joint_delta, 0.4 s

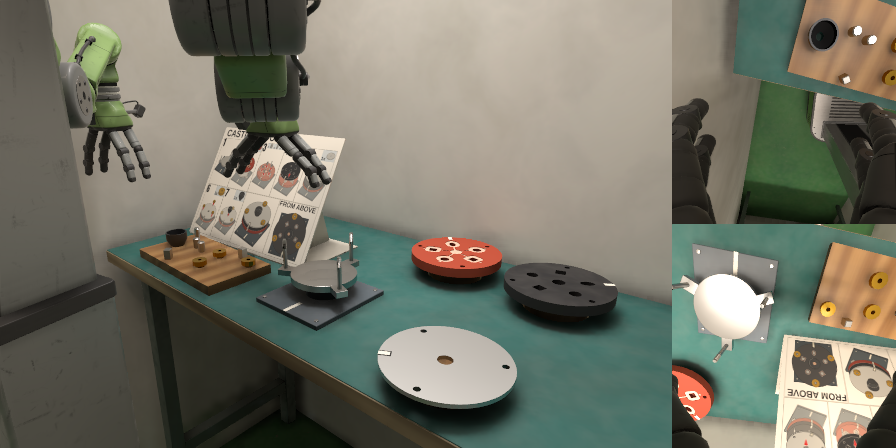R joints -37 -26 80 55 127 138 74, 388 33 207, 0 0 -100, 0 100 0, 126, tips 18 -101 127, 18 102 129, -18 102 129, -18 -102 129. L joints 42 -37 76 73 59 -147 107, 324 419 207, 0 0 -100, 0 -100 0, 126, tips 18 74 147, 18 -74 147, -18 -74 147, -18 74 147. Torso joints 814. Base. Camera -304 -528 406, 81 50 -30, 52 -85 -2

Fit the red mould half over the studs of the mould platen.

R578528448506522469535500t500499499i500500500m500500500r500500500 L484500462528484519434481t500487500i500514500m500514500r500486500 B500500500
